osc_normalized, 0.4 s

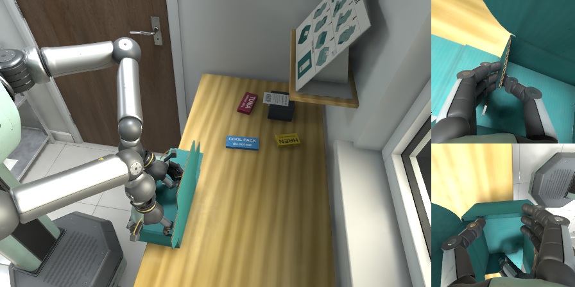R 593 6 904, 0 -1 -100, -100 -10 1, 64, tips 0 -42 145, 23 40 147, 0 40 146, -23 40 147. L 597 224 846, 63 11 -76, 34 -93 14, 0, tips 0 1 142, 23 -10 145, 0 -15 146, -23 -19 146. Base. Camera 888 -352 1810, -17 63 -76, 96 27 1

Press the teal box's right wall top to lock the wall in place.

[0.000, -0.002, -0.083, 0.000, 0.000, 0.000, -0.03, 0.000, 0.000, 0.000, 0.000, 0.000, 0.000, 0.000, 0.000, 0.000, 0.000, 0.000, 0.000, -0.003, 0.000, 0.003, 0.000, 0.000, 0.000, 1.00, 0.000, 0.000, 0.000, 0.000, 0.000, 0.000, 0.000, 0.000, 0.000, 0.000, 0.000, 0.000, 0.000, 0.000, 0.000]
